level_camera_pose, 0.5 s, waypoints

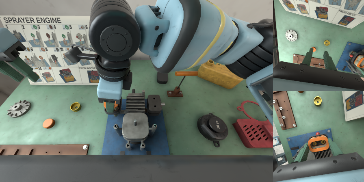R -77 273 165, -21 98 0, -1 0 100, 61. L -319 212 202, 0 100 0, 100 0 0, 36. Base. Head 0 54. Camera 399, 0 81 58, 100 0 0
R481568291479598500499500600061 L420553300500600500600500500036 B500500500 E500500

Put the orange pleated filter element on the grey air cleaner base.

R481571291479598500499500600076
